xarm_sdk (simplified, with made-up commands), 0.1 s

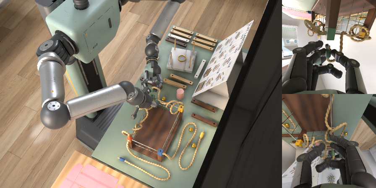R 438 -74 176, -7 43 -90, -98 -18 -1, 13, tips 0 -19 145, 23 11 147, 0 11 147, -23 -21 97. L 406 14 153, 58 -81 -8, 81 59 -5, 11, tips 0 14 144, 23 -24 146, 0 -14 149, -23 22 97. Base. Camera 905 -640 1442, -35 39 -85, 81 59 -6
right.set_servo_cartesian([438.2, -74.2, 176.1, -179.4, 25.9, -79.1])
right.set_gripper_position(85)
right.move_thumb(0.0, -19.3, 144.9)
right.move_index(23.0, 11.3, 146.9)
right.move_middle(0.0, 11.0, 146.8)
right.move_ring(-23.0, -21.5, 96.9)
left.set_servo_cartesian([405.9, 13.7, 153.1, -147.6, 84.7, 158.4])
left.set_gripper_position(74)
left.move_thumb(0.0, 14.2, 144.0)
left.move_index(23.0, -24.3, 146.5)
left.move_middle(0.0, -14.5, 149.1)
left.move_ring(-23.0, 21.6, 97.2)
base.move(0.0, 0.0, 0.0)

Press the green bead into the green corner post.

right.set_servo_cartesian([438.1, -74.0, 176.0, -179.5, 25.9, -79.2])
right.set_gripper_position(87)
right.move_thumb(0.0, -19.8, 144.6)
right.move_index(23.0, 11.6, 147.0)
right.move_middle(0.0, 11.3, 146.9)
right.move_ring(-23.0, -21.5, 97.6)
left.set_servo_cartesian([410.0, 6.3, 147.4, -146.2, 84.9, 159.8])
left.set_gripper_position(0)
left.move_thumb(0.0, 10.0, 142.5)
left.move_index(23.0, -24.2, 146.4)
left.move_middle(0.0, -3.6, 144.8)
left.move_ring(-23.0, 21.6, 98.3)
